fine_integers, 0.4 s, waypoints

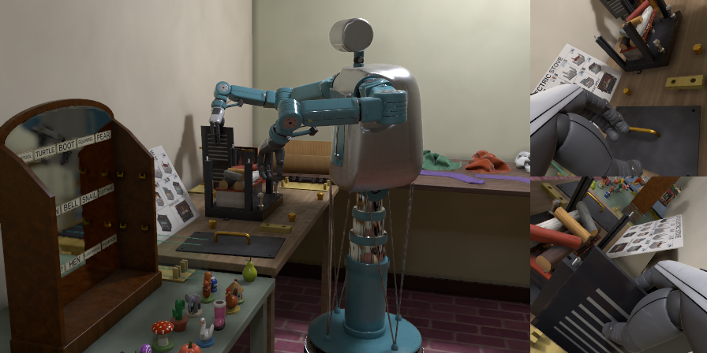R 569 -351 237, -1 -3 -100, 37 93 -3, 0, tips 15 39 123, 24 53 125, 7 53 125. L 422 441 253, 0 0 -100, -50 87 0, 34, tips 15 -22 124, 24 -71 125, 6 -71 125. Base. Camera 601 2173 644, -9 -97 -22, -100 9 0
56937,-35106,23700,-5948,-30825,429,0,1530,3940,12349,2381,5326,12526,687,5326,12488,42161,44105,25350,-8082,30350,-22,3412,1531,-2199,12399,2357,-7081,12514,647,-7141,12495,0,0,0

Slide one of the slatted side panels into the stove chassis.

56054,-31863,35737,-5925,-30807,359,0,1702,5423,11758,2185,4526,12213,587,4551,12102,42146,44107,25349,-8080,30349,-23,3368,1494,-2239,12406,2403,-7080,12515,650,-7142,12529,-10,-27,-4
